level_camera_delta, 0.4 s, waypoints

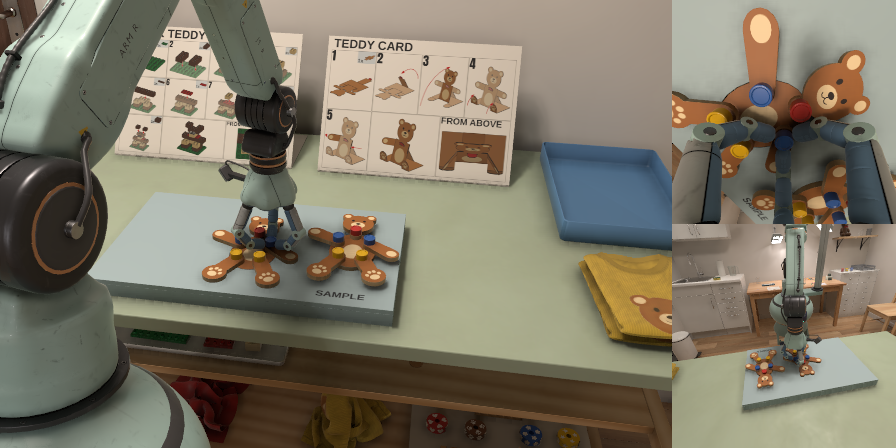R -104 616 963, -1 100 0, 88 1 48, 22, tips 0 -19 132, 17 9 132, -17 9 132. Base. Camera 657, 1 51 86, 100 -1 0

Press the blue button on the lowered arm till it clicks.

R500490500500500500505t500498501i502502501m498501501 B500500500
